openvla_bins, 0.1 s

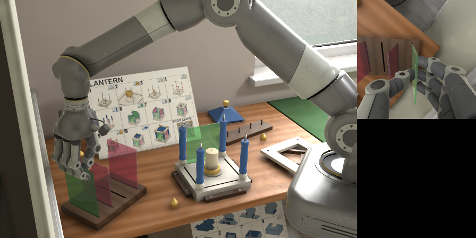R -261 132 1147, -3 92 39, -58 30 -76, 0, tips 0 -13 175, 30 8 178, 0 8 178, -30 9 177. Base. Camera 793, -1 -90 -44

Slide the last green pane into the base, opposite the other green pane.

128 117 123 128 128 128 0 128 128 128 128 128 128 128 128 128 128 128 128 128 128 128
